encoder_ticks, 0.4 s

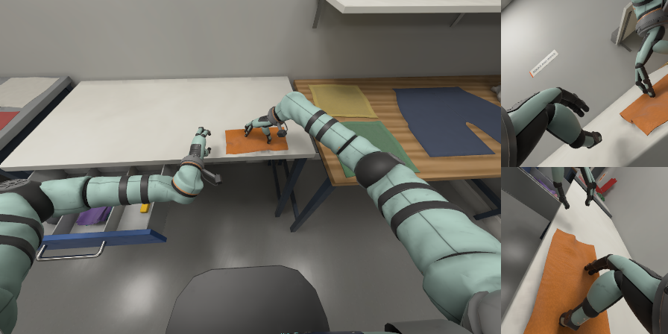R joints 68 30 -44 62 97 -70 -13, 636 -62 832, 2 3 -100, 46 89 3, 81, tips 13 -7 103, 18 89 104, 4 90 105. L joints 63 52 -81 114 -6 -87 137, 577 119 882, 76 -13 -63, -64 -1 -77, 40, tips 12 -13 104, 18 -65 105, 3 -65 105. Torso joints 204. Base. Head -3 45. Camera 164 -4 1313, 57 -4 -82, -5 -100 1
2825,2386,1550,2753,3146,1250,1906,81,13,-7,103,18,89,104,4,90,105,2763,2641,1125,3342,1974,1057,3611,40,12,-13,104,18,-65,105,3,-65,105,204,0,0,2048,2014,2561

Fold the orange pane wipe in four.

2826,2391,1524,2784,3030,1311,2078,81,13,-6,103,18,89,104,4,90,105,2763,2641,1125,3342,1974,1057,3611,40,12,-13,104,18,-65,105,3,-65,105,204,0,0,2048,2014,2561
